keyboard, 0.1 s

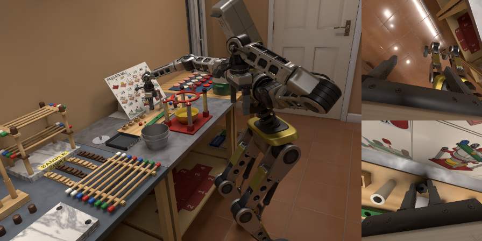R -262 684 1700, 0 100 0, 3 0 100, 26. L 169 383 898, 0 100 0, -18 0 98, 110. Base. Camera 709, -4 43 90, 100 10 0

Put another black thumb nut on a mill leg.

R> r7 x26
